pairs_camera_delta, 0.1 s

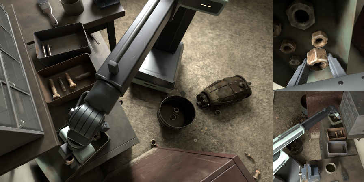R -236 235 499, -46 64 62, 68 70 -22, 47. Camera 1490, 6 -35 -93

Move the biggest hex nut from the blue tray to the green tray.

position x=+0 y=+0 z=+0 rotation rx=-0.1 ry=+0.0 rz=+0.0 grip=+15
